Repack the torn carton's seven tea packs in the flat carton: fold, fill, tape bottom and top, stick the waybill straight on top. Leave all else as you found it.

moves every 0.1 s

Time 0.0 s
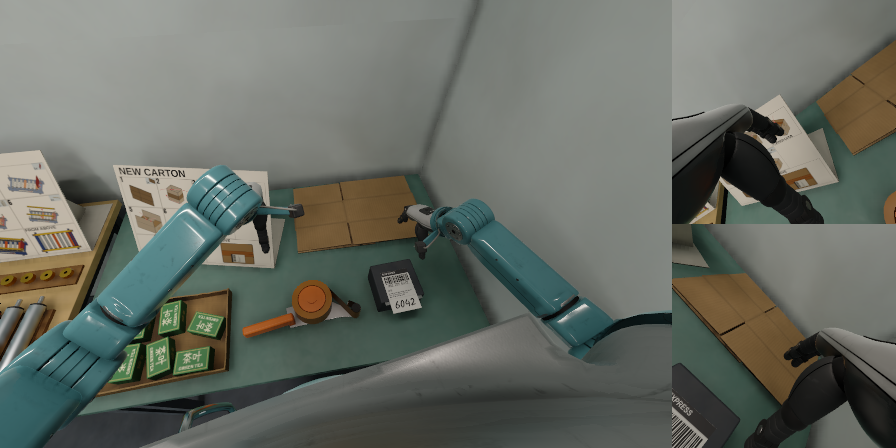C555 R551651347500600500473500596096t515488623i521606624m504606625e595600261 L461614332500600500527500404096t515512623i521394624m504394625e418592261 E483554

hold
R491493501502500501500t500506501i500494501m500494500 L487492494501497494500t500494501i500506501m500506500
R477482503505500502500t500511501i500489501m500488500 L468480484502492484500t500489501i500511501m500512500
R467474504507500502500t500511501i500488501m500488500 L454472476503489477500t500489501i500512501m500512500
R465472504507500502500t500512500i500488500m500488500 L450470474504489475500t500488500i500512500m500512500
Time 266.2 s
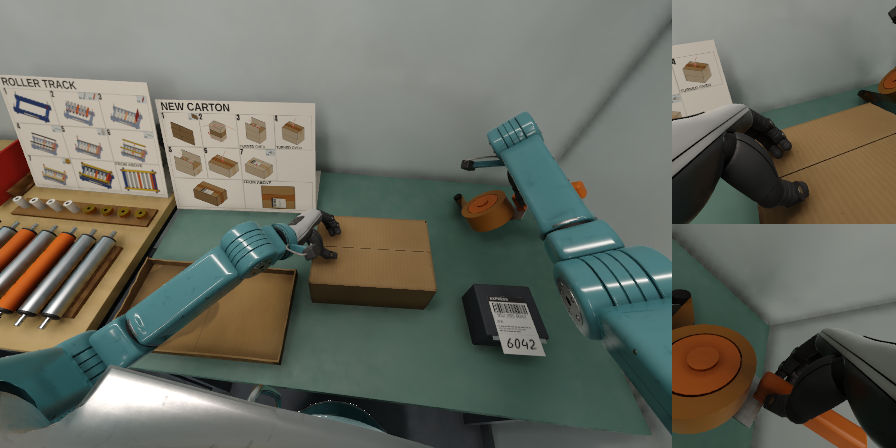C553 R610613356540586468563499578016t517530624i521561625m504561624e579573279 L499625333557582503492509401044t515483624i521424626m504424625e411604265 E512552

R494472503492488492500t501527489m501493498 Lm500501500
R495474501494481497500
R495476499495476500500
R493479499496474500500 Lt499501501m499500500
R492483500497474498500t499526490e522507485 Lm499500500
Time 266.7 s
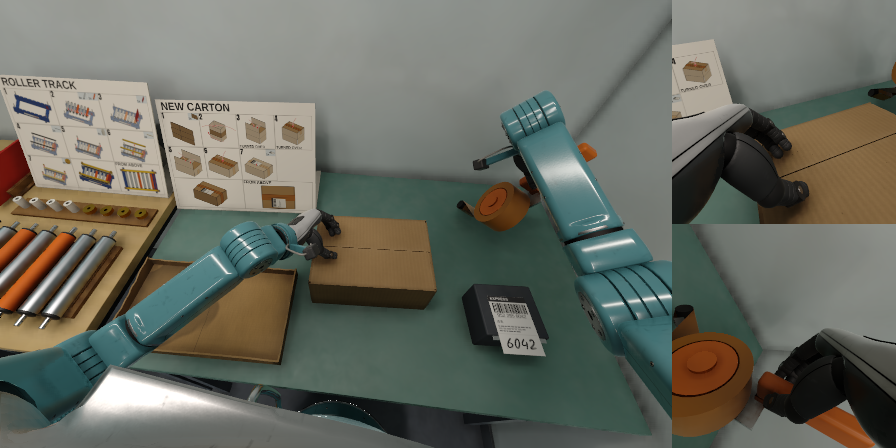C553 R607600357556580480528505596016t517530624i521562625m505561624e585575275 L499625333557582503492509401044t515482625i521424626m504424625e411604265 E512552

R491487500498474496500 Lm499500499
R490489500498474495500 Lt499501500
R489490499498475495500
R489490499499475494500
R489492499500474494500 Lt500501500
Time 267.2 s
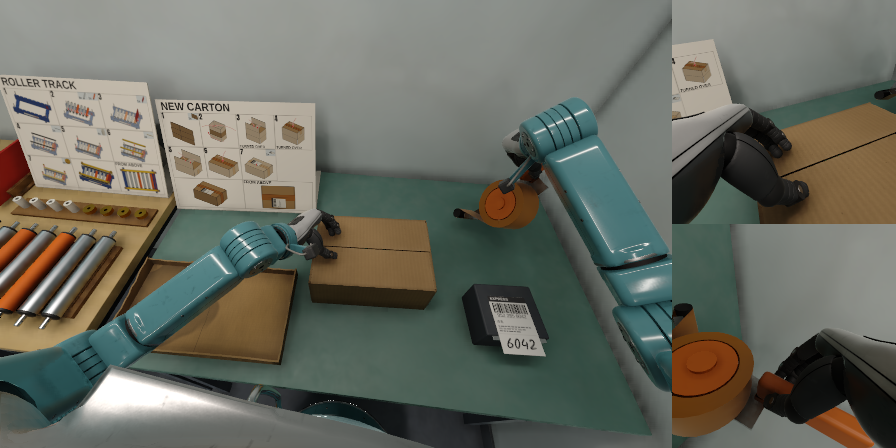C553 R602595358568573508481507598016t517530624i521562625m505561624e595579267 L499625333557582503492509401044t515482625i521424626m504424624e411604265 E512552

R488492500500474494500 Lm499501501
R487493500501475493500
R487493500502475493500 Lt500502499
R487494499503475493500 Lm500500501
R487494500504474493500
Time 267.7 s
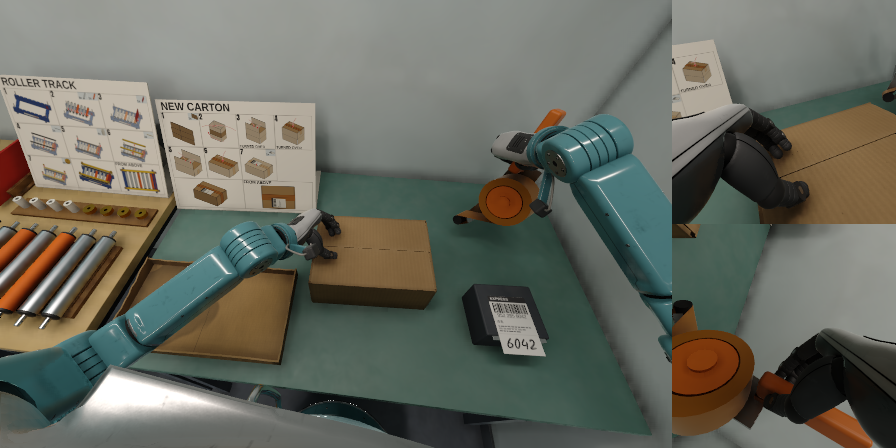C553 R595591359565562543439509579016t517530624i521562625m505561624e604579258 L499625333557582503492509401044t515483624i521424626m504424625e411604265 E512552

R486494500504474493500
R486493500505475494500t498526490m500494498
R486488501507476494500 Lt499501501
R486485501508476494500
R486482501509476494500 Lt498501501
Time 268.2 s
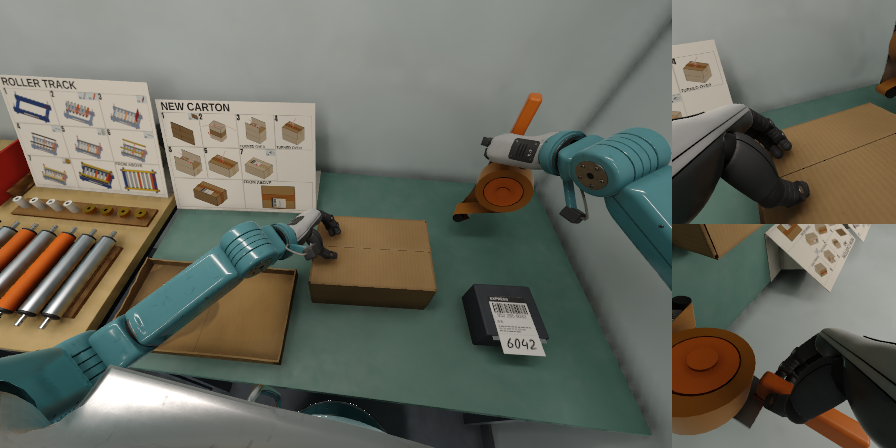C553 R587585361544548576411511545016t516531624i521562625m505562625e612575251 L499625333557582503492509401044t516483624i521424626m504424625e411604265 E512552

R486481500510477495500
R485482499510480498500 Lm499499500
R483484498509482500500
R482488497509483502500
R484489497508485503500
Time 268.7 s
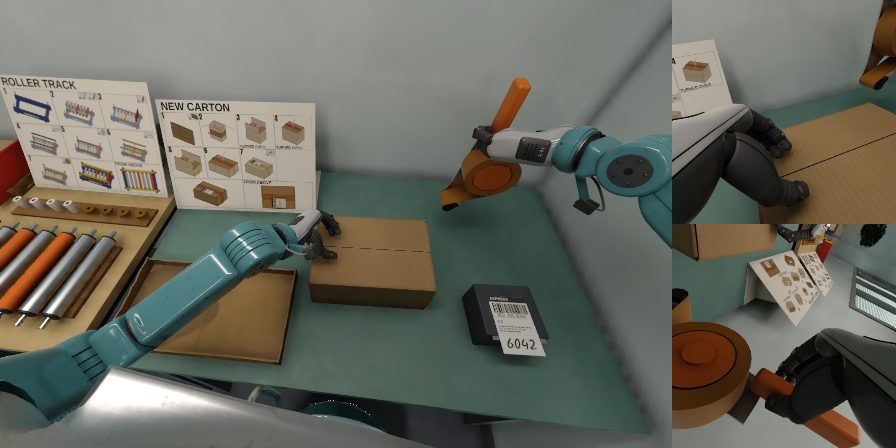C553 R577576360515532593401507514016t515531624i521562625m505562625e617570248 L499625333557582503492509401044t515482625i521424626m504424625e411604265 E512552

R490494499505491502500
hold
Lm500499501
hold
Lt499502500
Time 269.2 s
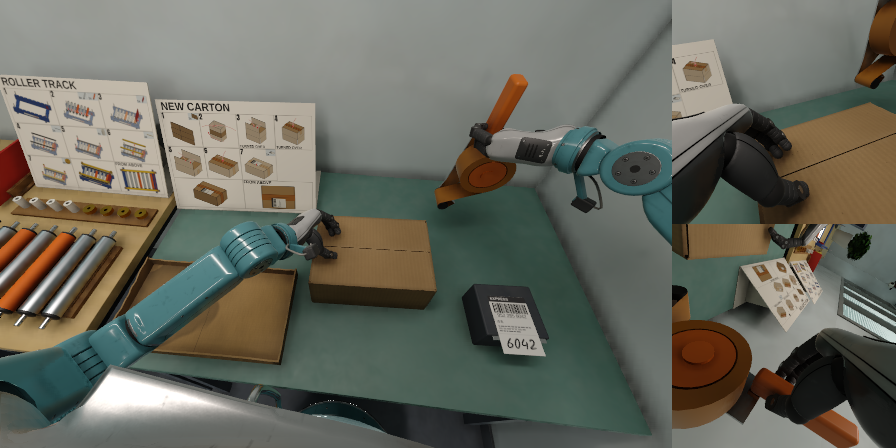C553 R575575360510530595401505509016t515531624i521562625m505562625e617570248 L499625333557582503492509401044t515482625i521424626m504424625e411604265 E512552

R500498500 L500504500
Re504501501 L500503500e499506504
R500498499e505505503 Le499511507
R500499500e505510504 Le499515507
Re505511505 Lt498502500m499498501e500516507
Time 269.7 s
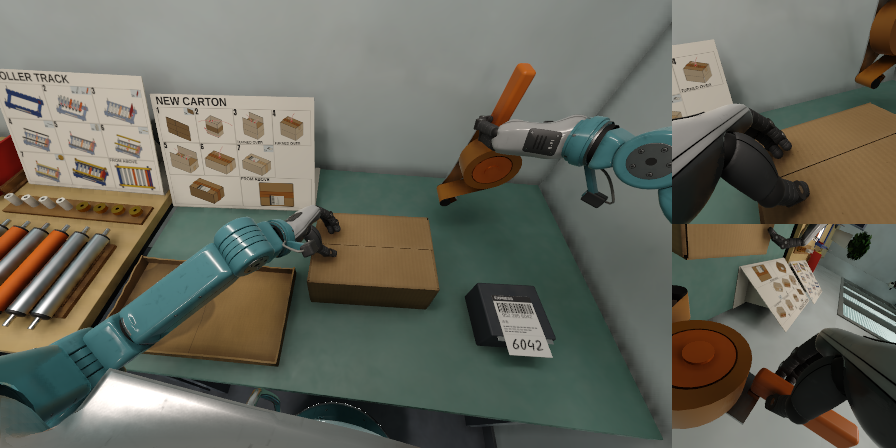C553 R574571359510530595401505509016t514531624i521562625m505562625e619568247 L498621331557582503492509401044t515483624i521424626m504424625e410603266 E512552

R500499500e505511505 Le501517508
Re504510504 L500504500e501516508
R500500500e503509504 L500505500e501513506
Re502506502 Le501508504
hold
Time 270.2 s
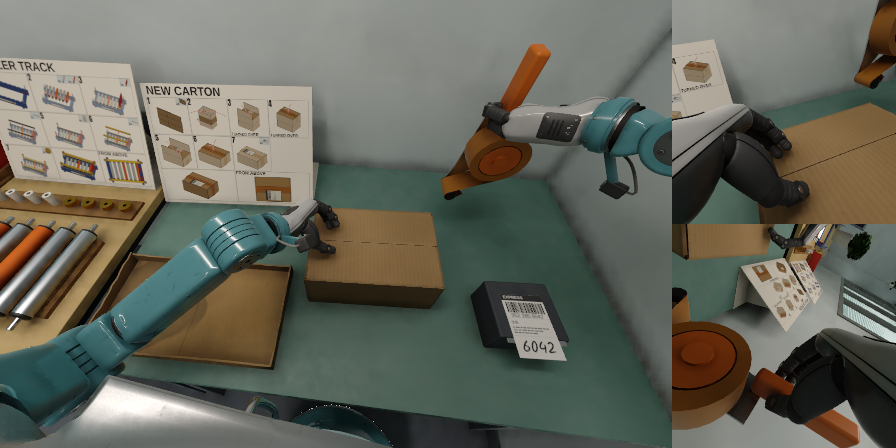C553 R574563356510530595401505509016t514531624i521562625m505562625e620565246 L498613328557582503492509401044t515482624i521424626m504424625e410603266 E512552

Lt498503500
hold
hold
Lm500497500
hold
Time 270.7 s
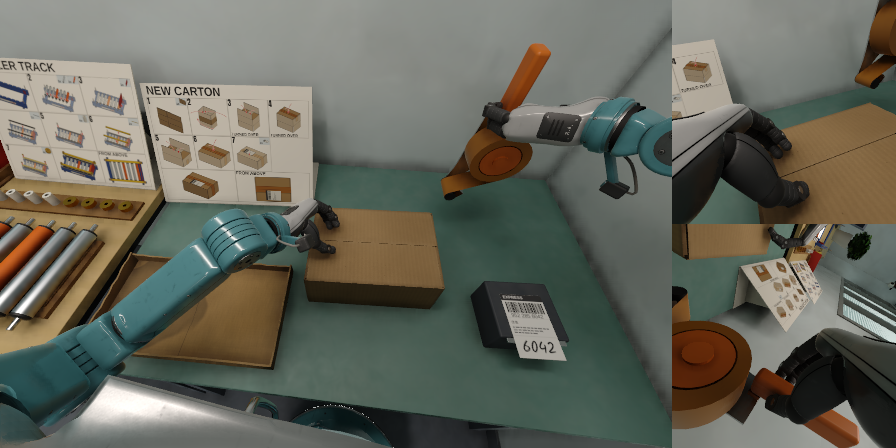C553 R574563356510530595401505509016t514531624i521562625m505562625e620565247 L498613328557582503492509401044t515483624i521424626m504424625e410603267 E512552

L501505500
R502500501 L502505500 B499501500
R503500501 L504505501 B498502501
R504499501 L505505501 B498503501
R505499501 L506505501t498503500 B498504501
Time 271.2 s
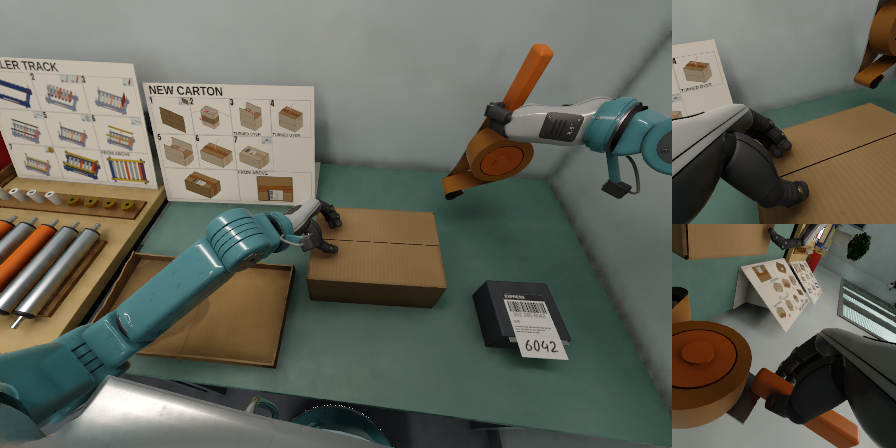C553 R575563356510530595401505509016t514531624i521562625m505562625e620565246 L499613329557582503492509401044t515482624i521424626m504424625e411603267 E512552

R507499502 L507505502 B497505501
R508499502 L508505503499501500500 B496506501
R509499502 L509504503m499497502 B496507501
R510500502 L510504503 B496508501
R511500503500501500500 L511505504 B495508502
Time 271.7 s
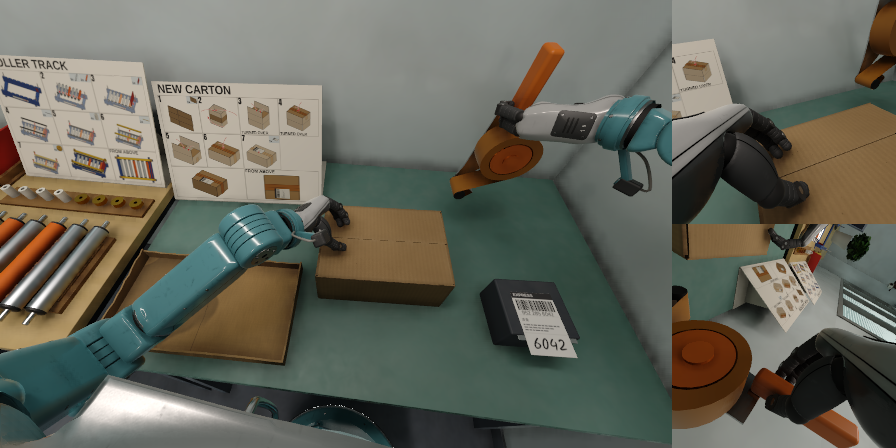C553 R580563357510530595401505509016t514531624i521562625m505562625e621564246 L504613330557582503492509401044t515483624i521424626m504424625e416604269 E512552

R512499503t502526490m500492497 L512505504 B494509502
R513499503 L513505504 B494510502
R513500503 L514505504499501501500 B493510502
R514500504 L514505505 B493510502
R516499503 L515505505m500497501 B493511502
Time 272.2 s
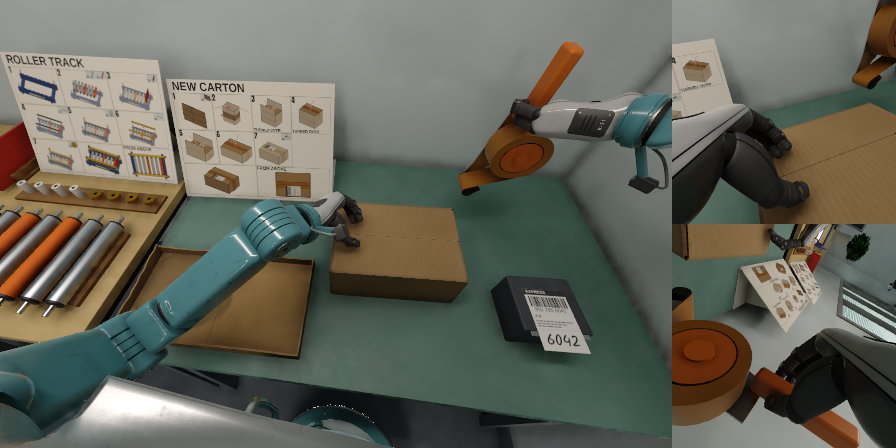C553 R587563359511530595401505510016t515531624i521562625m505561625e621564246 L511613333557582502491509401045t515483624i521424626m504424626e423605272 E512552

R517499504500501500500 L516505505 B493512503
R516500504 L517505505 B492513503
R517499504500501499500 L517505506500501501500 B492513503
R518499504 L518505506 B492513502
R518499505 L518505506t497502501 B491513502
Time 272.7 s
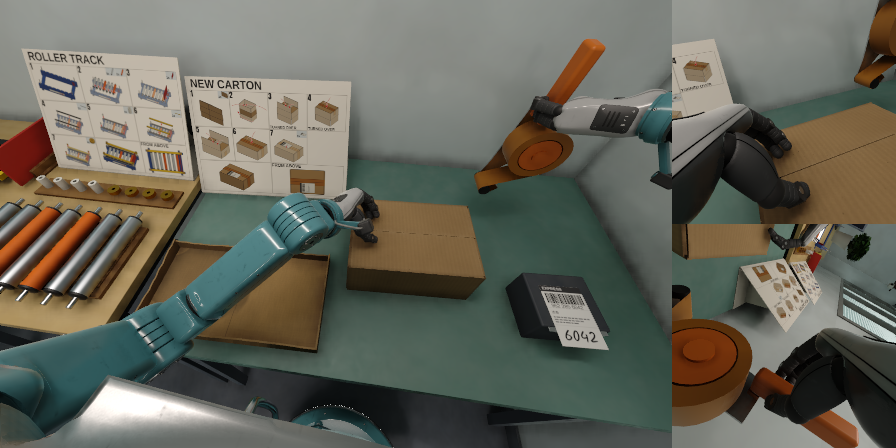C553 R596563360512530595401505511016t515531624i521562625m505561625e620564246 L519613335557582502490509401045t516483624i521424626m505424625e431605275 E512552

R518500505501501500500 L518505506499501500500 B491514503
R519499504 L519505506 B491514503
R519500504 L519505506t497502500m499497500 B491514503
R520499504 L519505506500501501500 B491514503
R519499504500501500500 L519505506e514496508 B491514503
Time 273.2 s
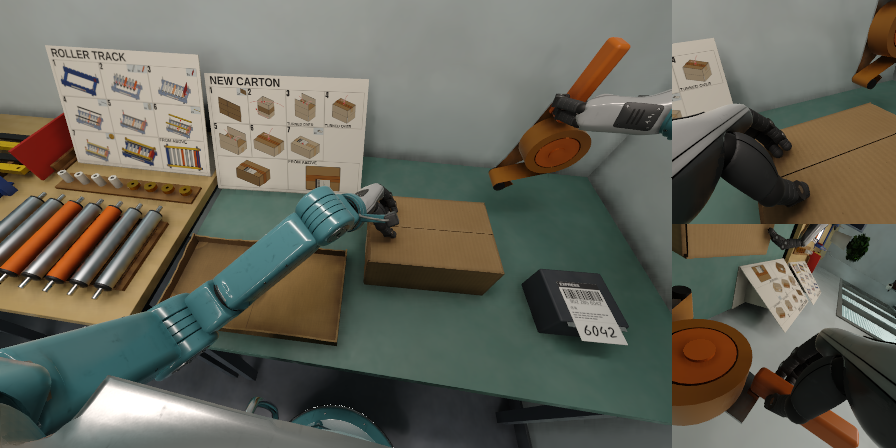C553 R607563363512529595401505512016t515531624i521562625m505561625e620564248 L531613338557582501489509401045t515483625i521424626m504423625e441604279 E512552

R518499504 L518505506m498497501 B492514503
R519499504500501499500 L518504506 B492514503
R519500504 L517504506t497501499 B491513503
R518499504500501500500 L517505506500501501500 B491513503
R518498504500501500500 L517505505 B492513503
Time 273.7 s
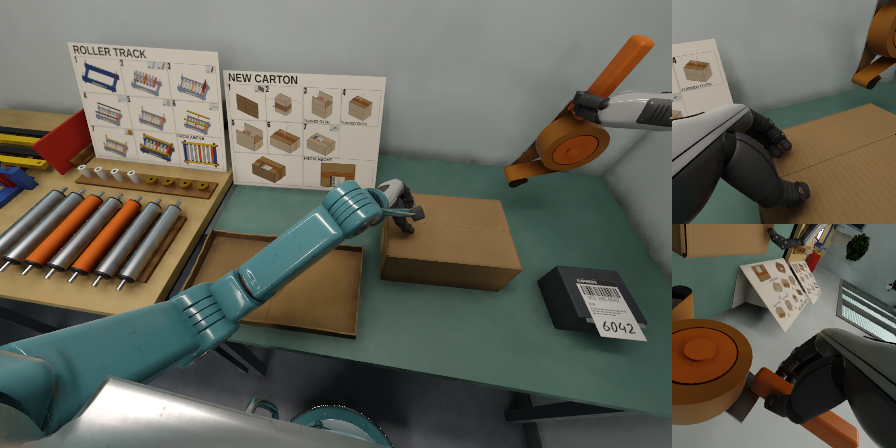C553 R617563365514529595401505513016t515531624i521562625m505561625e619562251 L541613341557582500488509401046t515483624i521424626m503422625e449601282 E512552

R517499504 L516505506t496500500m500499501 B492513502
R516500504 L515505506 B492512502
R516500503500501500500 L515505505 B493512502
R515499503 L514505505t496499500m500499500 B493511503
R514499503 L513505505500501501500 B493511502
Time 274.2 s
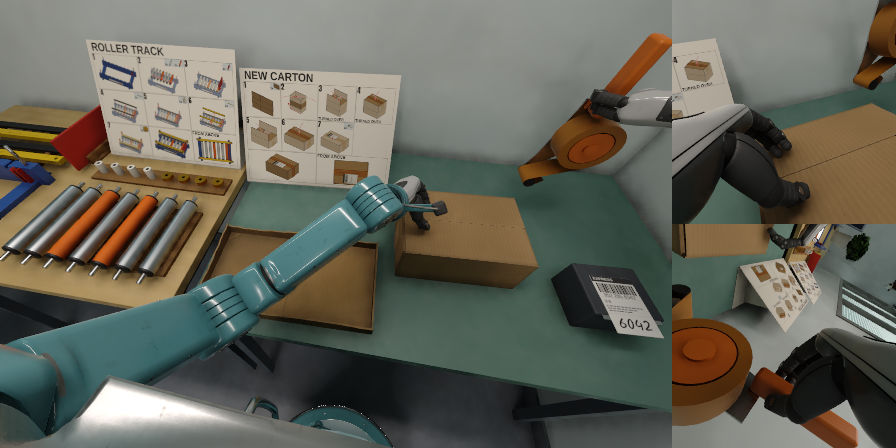C553 R626563366514529595401505514016t515531624i521562625m505561625e618560255 L549613343557582500487509401046t515484624i521424626m504423625e457598284 E512552

R514499503 L513505504 B494510502
R513499502500501499500 L512505504 B494509502
R512499503t500526490 L511505504 B495508502
R511500502 L509505504m500500501 B495508501
R509499503 L508505504t496498500 B496507501
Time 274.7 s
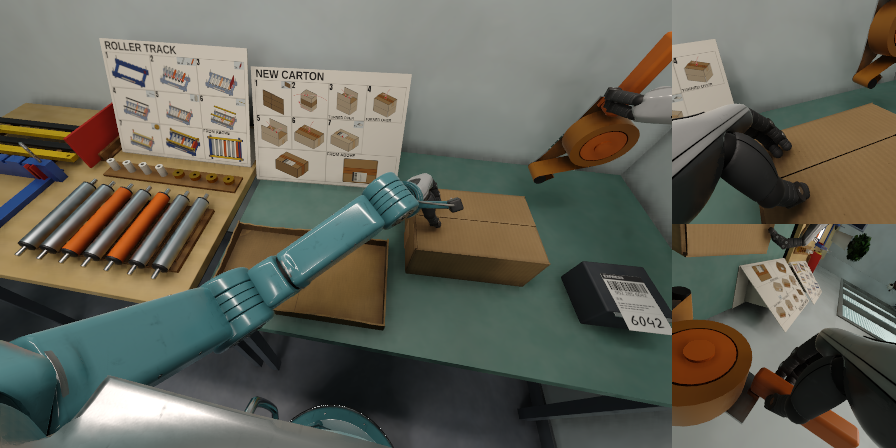C553 R633563367515529594401505514016t515531624i521562625m504561625e616555259 L555613344557582500487509401046t515484625i521424626m504423625e463596285 E512552

R507500502 L507505503499501501500 B496506502
R508499501500501500500 L507505503t497498499 B496505502
R507500501 L505505502m499500500 B497505501
R505499501 L504505502 B498504500
R503500502 L503505502 B499503500
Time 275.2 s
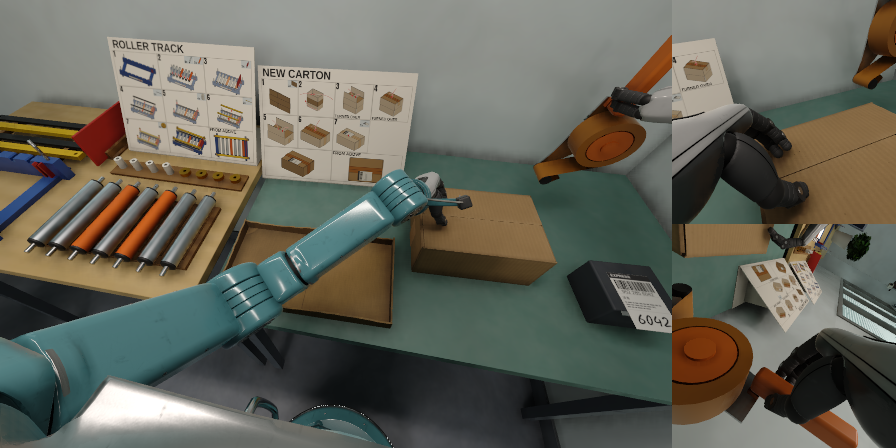C553 R636563368516529594401505515016t515531624i521562625m504561625e614552262 L559613345557582499486509401045t515483624i521424626m504423625e466594286 E512552

R502499501 Lm499500500 B499501500
L500505501
hold
Lt498498500
hold
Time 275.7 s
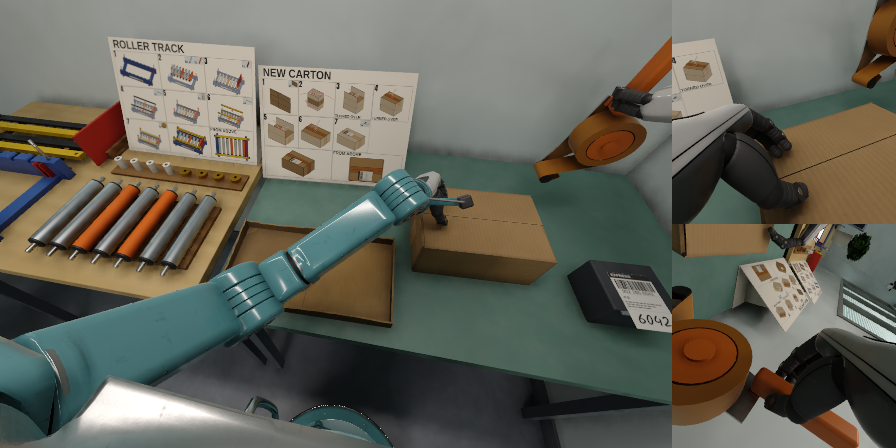C553 R636563368516529594401505515016t515531624i521562625m504561625e614551263 L559613345557582499486509401045t514483624i521424626m504423625e466593286 E512552

hold
R500501485500500499500 L500500500500500500500
R499502470499500498500 L501500500e498498503
R498503461499500497500 L501502499t499498501m500500501e497497505
R496504457499499497500 L501504499e497497505
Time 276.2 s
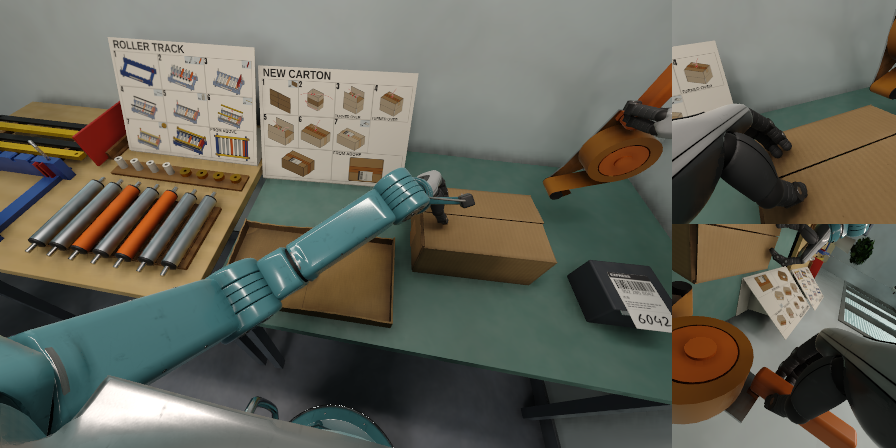C553 R635564355517530594402508515016t515531624i521562625m504561625e621559249 L559612345557582499486509401044t513482624i521424626m504423625e465593287 E512552

R495506455499499497500 L501505499500501501500e497498505
R495509459499499496500 L502506499t501499500m500501500e497498505
R492513465499499496500 L502508499e497498504
R489518474499499497500 L501510499e497498503
R488521481500499497500 L500511499t501501500e497498503
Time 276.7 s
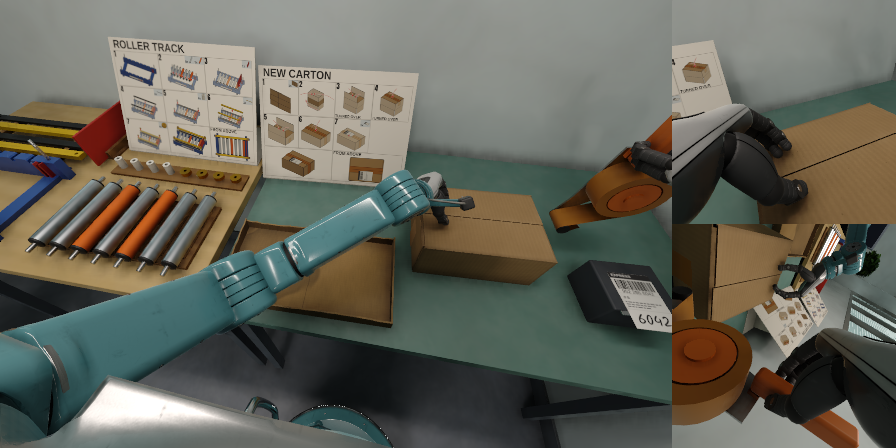C553 R631571337518531593402514514016t515531624i521562625m504561625e628563224 L560613345557582499485509402042t515480625i521424626m504423625e464591290 E512552

R487521487500500497500 L501511499e497498504
R485518491500500497500 L501511499t500502500e497498504
R483513496499499497500t499526490 L501511499e498498503
R482509500499499497500 Lt499503500e498499502
R482506502500500497500 L501511499
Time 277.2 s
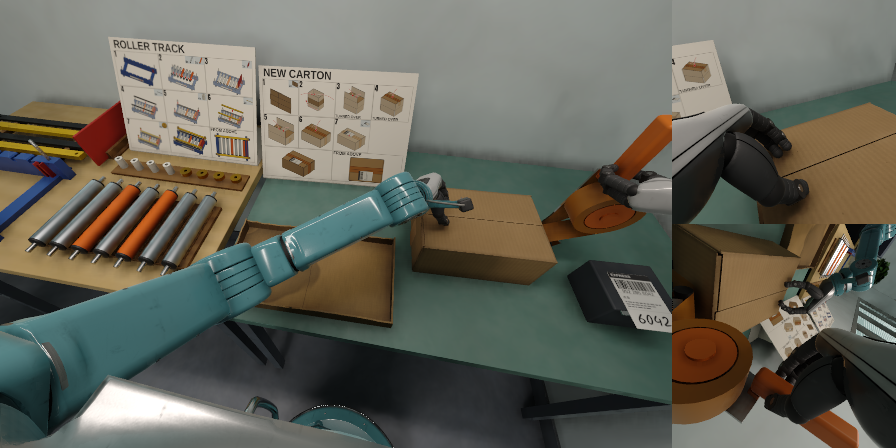C553 R623579334519531593403519514016t515531624i521562625m504561625e628563217 L560613345557582500485510402043t516481624i521424626m504423625e462590292 E512552

R483505502 Lt499503500m499501501
R486503502500500501500 L501511499t499504500
R490502502500500505500
R494501502501500509500 Lt498504500m499501501
R498501501502499513500
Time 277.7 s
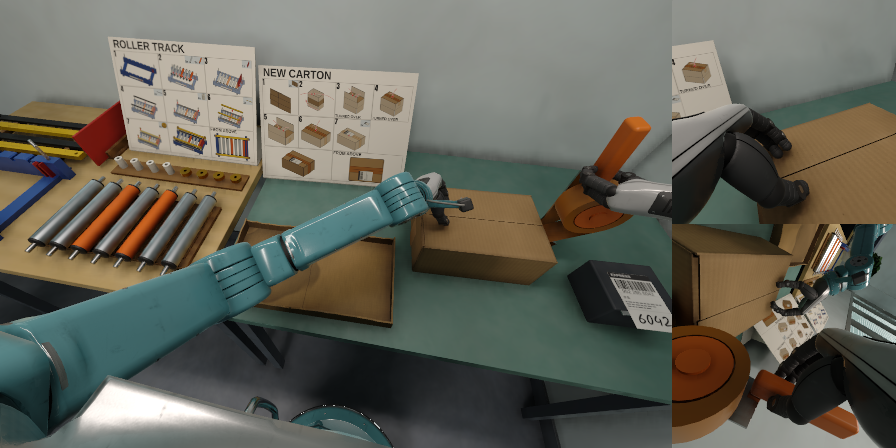C553 R616580335517531594402511514016t512531624i521561625m505563626e628565217 L560613345557582500485510402043t516482624i521424626m504424625e462590292 E512552

R501500500502499516500m500490495
R502500500502500516500t504525491i499483494
R501500501502500516500e494513500 Lt498504501
R500500501503500516500t508525491i499485494m500488495
R501500501503500517500
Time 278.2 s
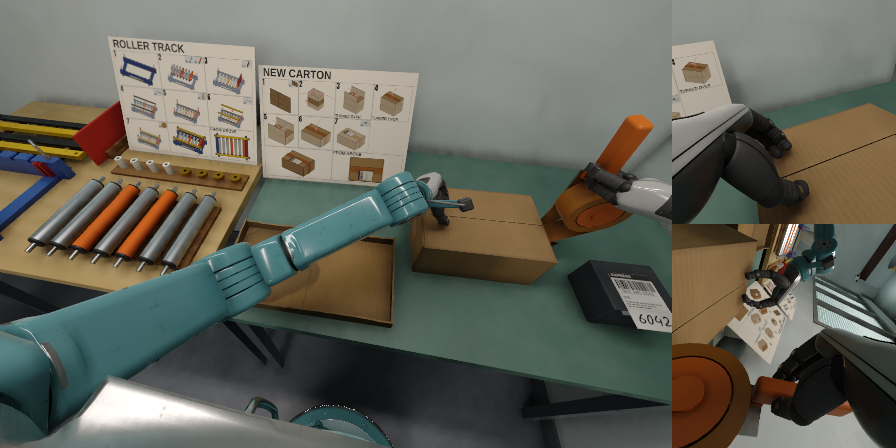C553 R616580335509530595402485514016t507531623i521559625m505564626e624573218 L560613345557582500485510402043t516482624i521424626m504424625e462590292 E512552

R501500500502500515500t512525491 Lt497505501m499500502
R500500500501500509500t514525491i499488495m500486494 Lt497505500m499500501
Rt516526491
Lt497505500m499499501
Rt518526491
hold
R499500501500500503500t519527490 Lt497506501
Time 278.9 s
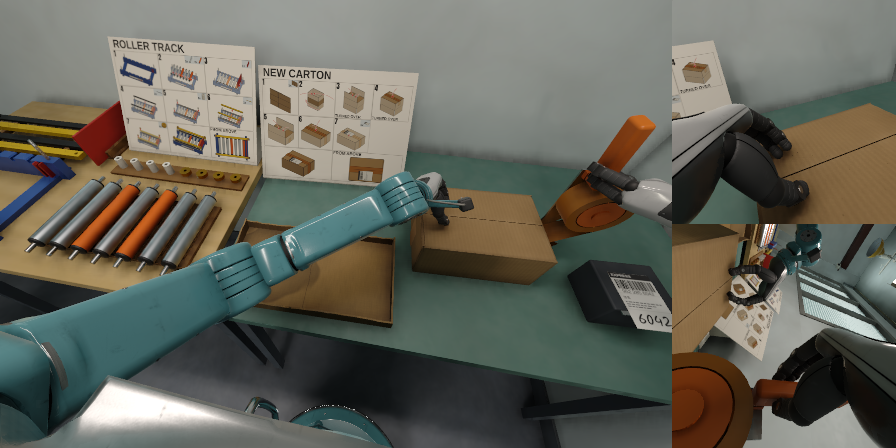C553 R616580334505529595405471514015t505531623i521558624m506565626e622577218 L560613345557582500485510402043t516482624i521424626m504424625e462589292 E512552

R499500501501500505500
R500500501501499506500t521527490m499485493 Lm499498502
R499500501501499505500
R499500501t522528490 Lt497507500
R499500500500500502500
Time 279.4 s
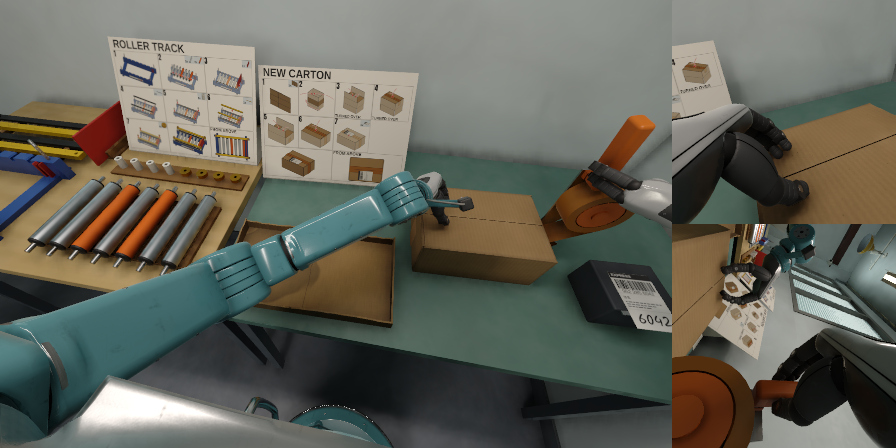C553 R616580335503528596407466513016t506531623i521557624m506565626e621578219 L560613345557582500485510402043t515482625i521424626m504424625e462589292 E512552

hold
hold
R498495501500499502500 Lt496507500
R498491501500499503500 Lm500497501
R498488501
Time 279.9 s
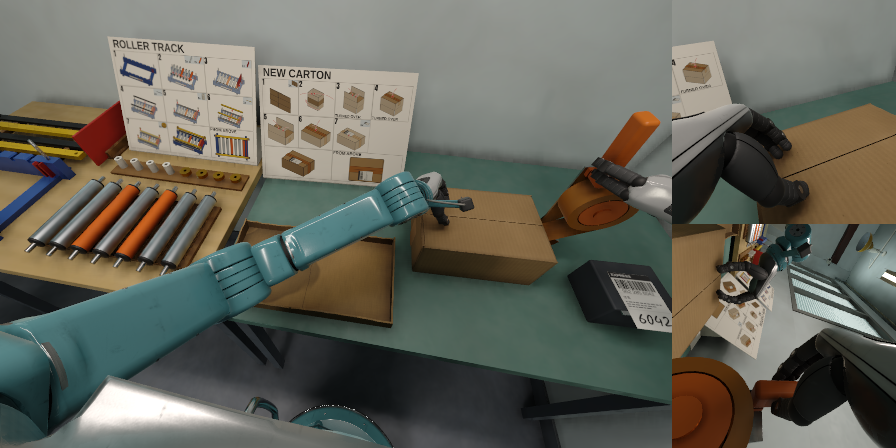C553 R616578334503529596407465514016t506530623i521557624m506565626e621578219 L560613345557582500485510402043t515482624i521424626m504425625e462589292 E512552

R499488501501500503500
R499488500e503495499 Lt496508500m499497501
R499488500500499503500e503494500
R498488501500499503500e502495501
R498489501501499503500e501497501 Lm500496502
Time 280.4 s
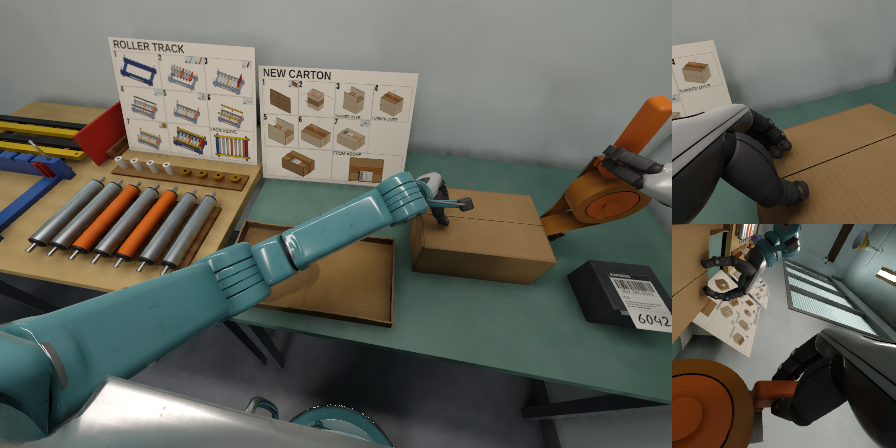C553 R616573334503529596408464514016t506530623i521557624m506565626e623575218 L560613345557582500485510402043t515482624i521424626m504424625e462589292 E512552

R498492501
hold
Lt496509500
hold
Lm499496502
R499498500 Lt495509500
R499496500
R499495501 Lm499495502
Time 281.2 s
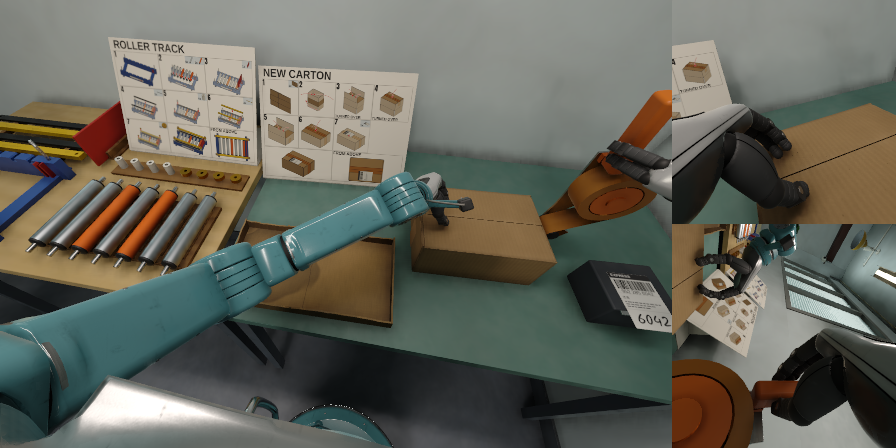C553 R616570334502528596408463513016t506530623i521557624m506565626e623574218 L560613345557582500486510402044t515483624i521424626m504424625e462590292 E512552

R498495501500500502500t522529489i499490496m498484492
R494496501499500499500
R491497501499499495500
R489498502499499494500m500485493
R489499503499500494500
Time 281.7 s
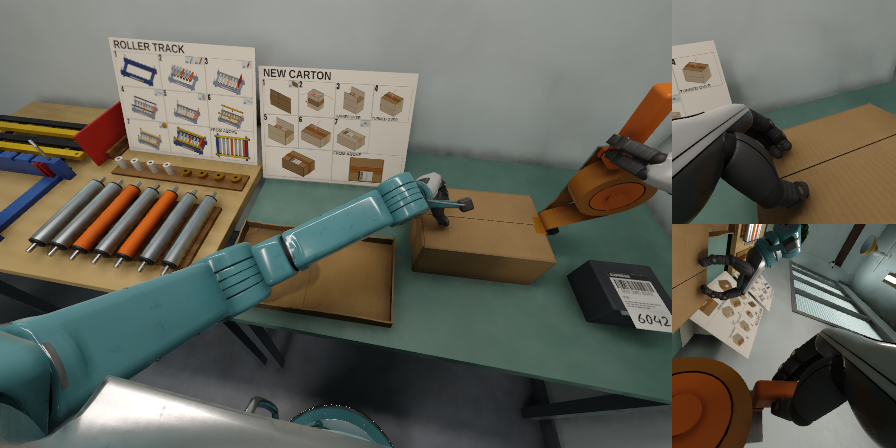C553 R614568335505529596406470514017t506530623i520558624m504565626e625570218 L560613345557582500485510402044t515483624i521424626m504424625e462590292 E512552

R489500503499500493500
R490500502499499493500
R489499502498499493500 Lt495508501
R489499502498500493500 Lm500495502
R489499502499500493500
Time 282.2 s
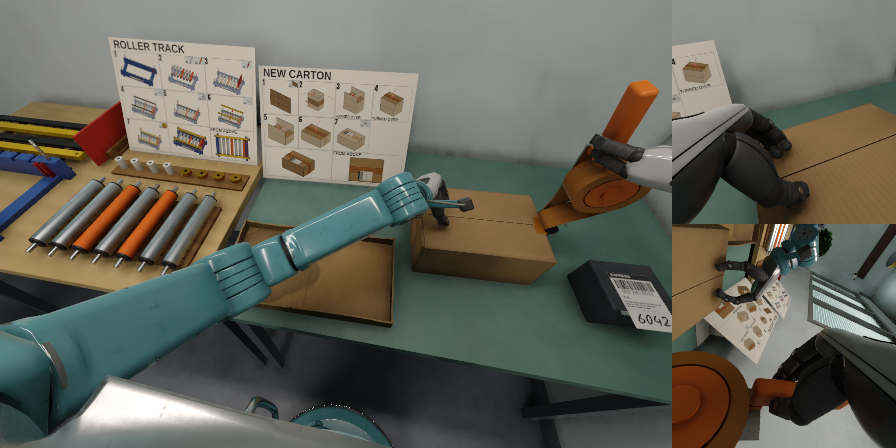C553 R609567336509531595402485514017t509530624i521558625m505565626e627565218 L560613345557582500485510402044t515482625i521424626m504424625e462590292 E512552

R489500502499499492500
R489501502499499492500e504488502
R489501502499500492500 Lt495509500
R488502502499500492500
R488502503499500492500
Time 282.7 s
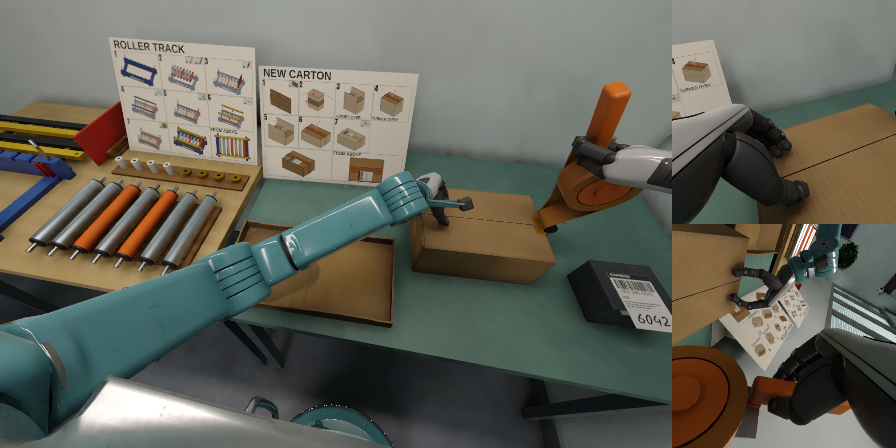C553 R603567337514530594401503514017t511530624i521559625m505565626e629559220 L560613345557582499485510402044t515482625i521424626m504423626e462589293 E512552

R488502503498500492500
R488502502498500492500
R488503502499500492500 Lt495509499m499496501
R488503503499499492500
R487504503498499493500
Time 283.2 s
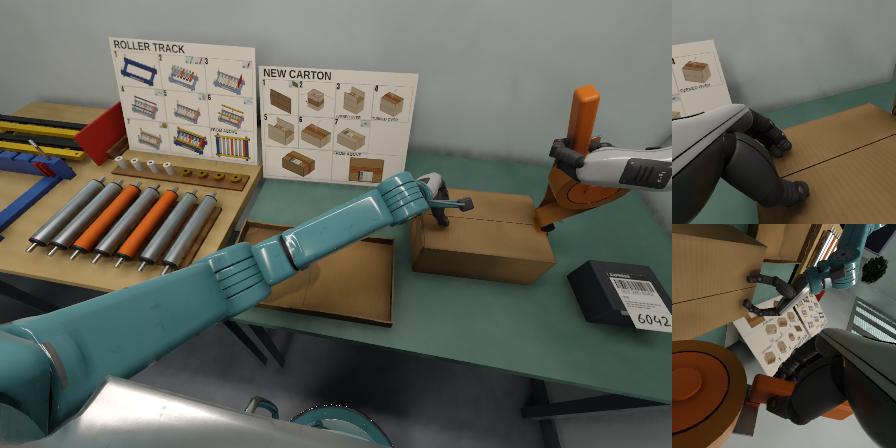C553 R597568338520530593403521514017t512530624i521560625m504564626e630558223 L560613345557582500485510402045t515483624i521424626m504423625e462589292 E512552

R488503503499500494500
R487502502499500495500
R488501502499500496500 Lm499496502
R487502503 Lt497505501i500501500m499497502
R487502503500500499500 Lt499498500i500503499m500501500
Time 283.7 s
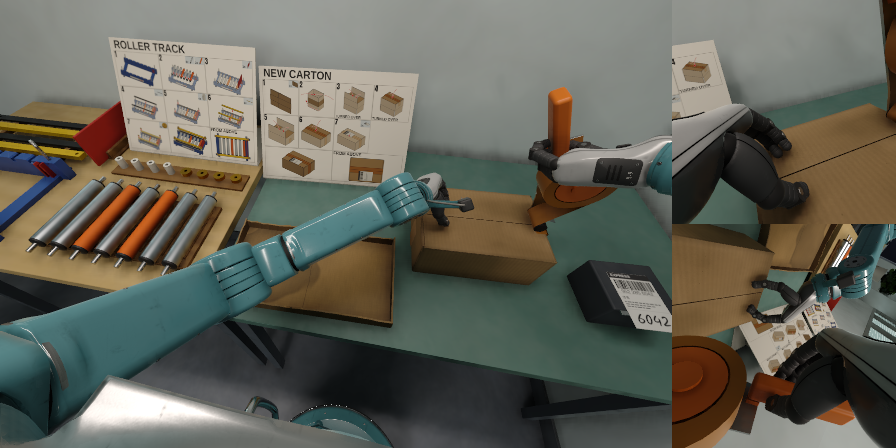C553 R590569339523530593406531513017t514530624i521560625m504564625e628559228 L560613345558582500485510402045t515483624i521424626m504423625e462590292 E512552

R487501503 Lt500492500i500506499m500503500
R487501503500500500500 Li500504499
R487502503 Lt500494500
R488502503500500500500 Lt499498499i500499500m499503500
R493501502 Lt499501500i500497501m499502501
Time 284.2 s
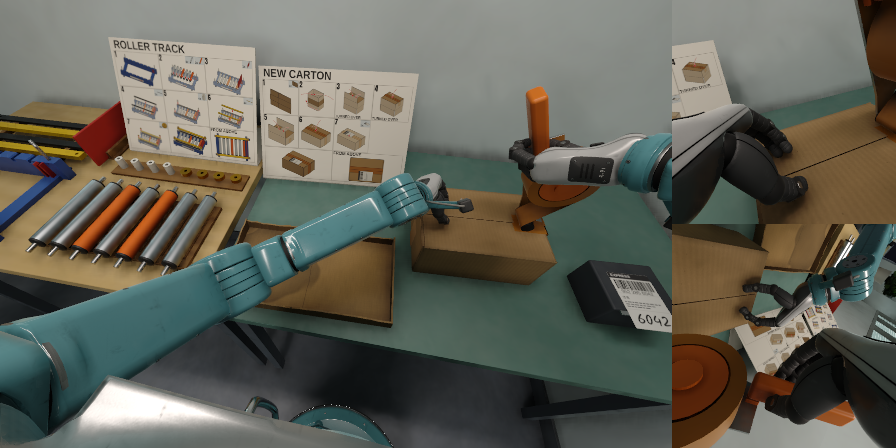C553 R583569340524529593407534513017t514530624i521560625m504563625e626562233 L560614345557582500485511402037t517477624i521429624m505423625e462590292 E512552

Lt499502500
Lt499503501m499501501
Li500499500
R499501501 Lt498504501i500499500
R493501502
R485501503 Li500499500
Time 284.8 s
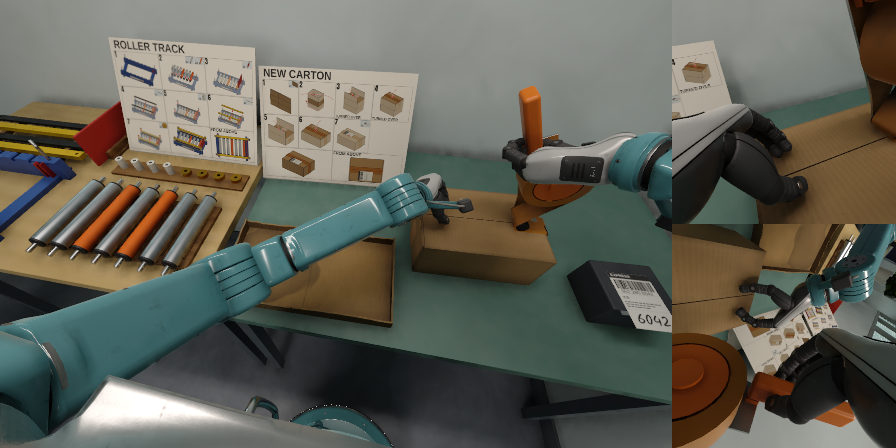C553 R581569340524529593407534513017t514530624i521560625m504563625e626563234 L560614345557582500485511402038t517477624i521425625m505423625e462590292 E512552

R481501504
R481501504
R482501503
R483501503 L500509498
R489501502 L500504496e497498504
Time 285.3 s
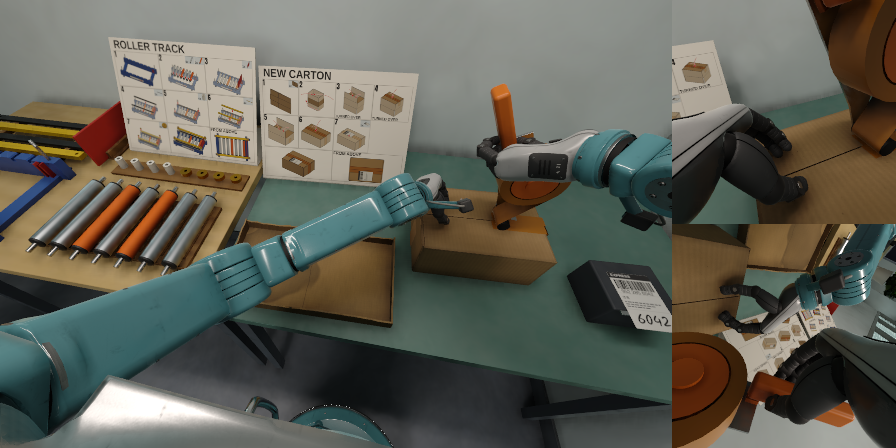C553 R571569342524529593407534513017t514530624i521560625m504563625e622566241 L560614345557582500485510402040t517478624i521425625m505423625e462590292 E512552

L500497494e495494508
L501492493501501501500e495496506
L502488492505502501500t500499500i500504500m500504500e497499502
L503489489511503501500t501490498i500509499m500505499e497503498
L505492487517504502500t500497500i500502500m500502500
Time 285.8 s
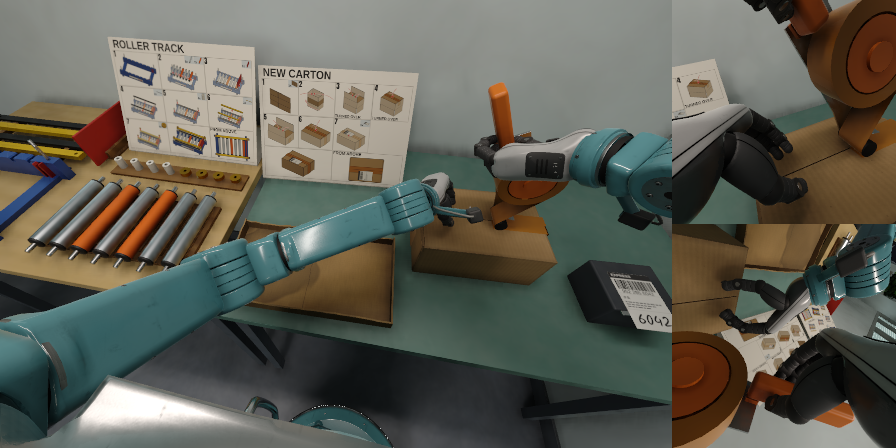C553 R570568341524529593407534513017t514530624i521560625m504563625e621567242 L560609341556583505483518403037t515479624i521428625m504426625e460589294 E512552

L507496485521505503500t500493500i500504500m500506500
L509499483524506503500t499491500i500508500m500510500
L509499482526507503500t500489500i500511500m500512500
L509500482527507503500i500509500e496509491
L509500483527507503500t501490497i499506498m500503499e497508492
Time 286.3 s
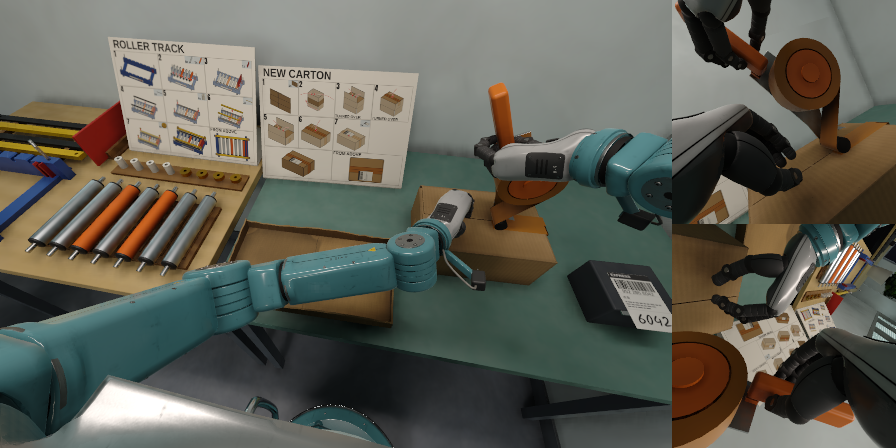C553 R570568341524529593407534513017t514530624i521560625m504563625e621567242 L565607332555575538470560426011t515466624i521440625m504439625e458594289 E512552

L508500484526507502500t499500500i500501500m500502500e498507492
L508501484525506502500t500499500i500502500m500501500e499506492
L507504485523506502500t501491497i500507498m500504499
L506508489517504502500t500500501i500502500m500503500
L503513494510502501500t500494498i500503499m500503499
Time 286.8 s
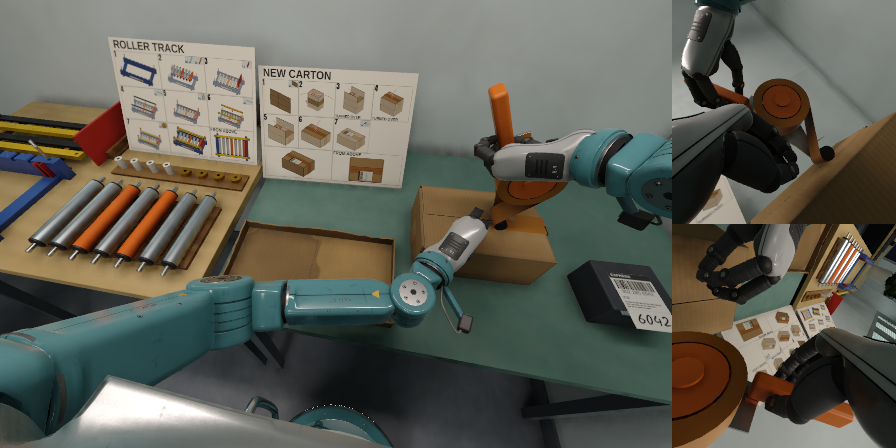C553 R570569341524529593407534513017t514530624i521560625m504563625e621567242 L568609326557557559462582458001t516460623i521445624m504443625e458597285 E512552

L501518498t499505502i500497502m500500501
L500519500501501500500t500497499i500501500m500501500
L500512500t500505502i500498501m500499501
hold
Lt500509503
Lt500510503
R499501501 Lt500511503
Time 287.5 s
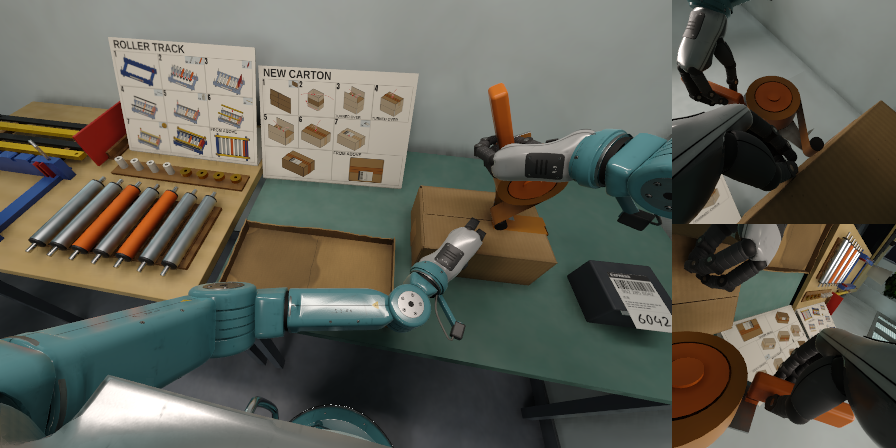C553 R570569341524529593407534513017t514530624i521560625m504563625e621567242 L568614325558555560462583460000t515457623i521443625m504442625e459598283 E512552

R492501502 L501504501t500513503
R483501503 L501505501t500514503
R478500503 L500506501t500515503
R478501503 Lt500516504
R479501503 L500507501t500517504e501498503
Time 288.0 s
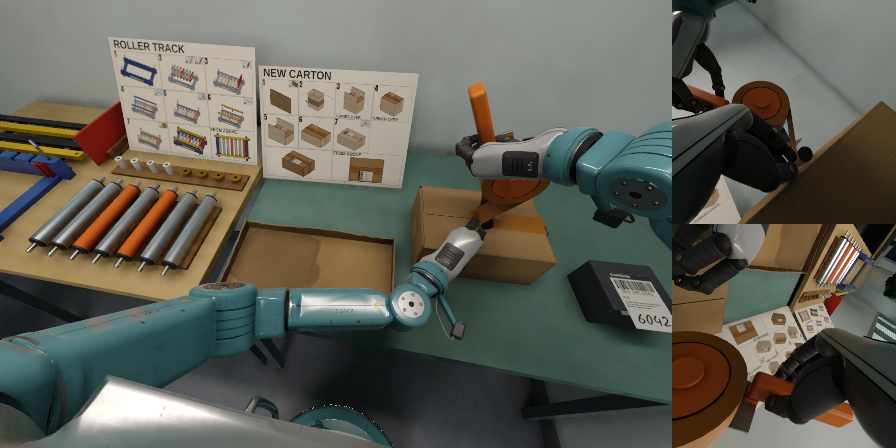C553 R562569343524529593407534513017t514530624i521560625m504563625e617569248 L569614325558555560462583460000t515458622i521443625m504442625e459598283 E512552

R478501503 Lt501518504e501497505
R477501504 L500508501t501519504
R477500504 Lt501521504
R478500504 Lt501522504
R478501504 Lt501523505
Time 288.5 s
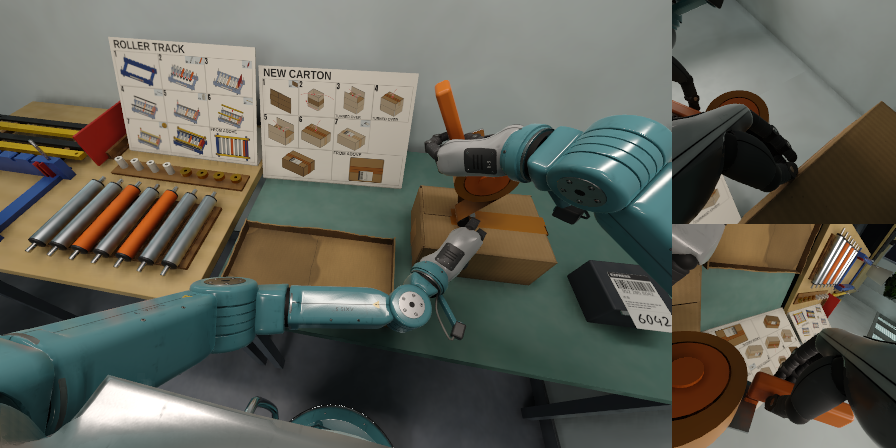C553 R550568344524529593407534513017t514530624i521560625m504563625e610573256 L569614325558555560462584460000t515458622i521443625m504442625e459597284 E512552

R478501504 Lt501524505
R479501504 Lt501525505
R482501504 Lt502526504
R484501503 Lt502527504
R485501502
